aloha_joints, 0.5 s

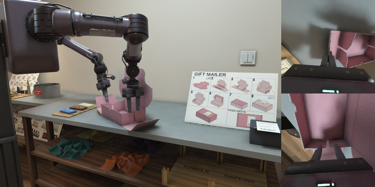R joints 87 30 -109 90 -69 -3 61, 486 -130 81, 1 0 -100, 100 0 1, 41. L joints 95 46 -125 90 -45 19 -45, 503 200 81, -2 -35 -94, -4 -94 35, 2. Torso joints 846. Base. Camera -149 -1012 378, 60 78 -19, 79 -62 -2
[1.667, 0.796, -2.184, 1.567, -0.783, 0.330, -0.794, 0.02, 1.523, 0.518, -1.911, 1.577, -1.200, -0.056, 1.062, 0.37, 0.846, 0.000, 0.000, 0.000]

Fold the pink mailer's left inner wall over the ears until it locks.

[1.727, 0.730, -2.150, 1.629, -0.880, 0.268, -0.689, 0.20, 1.507, 0.511, -1.920, 1.561, -1.186, -0.056, 1.051, 0.39, 0.845, 0.000, 0.000, 0.000]
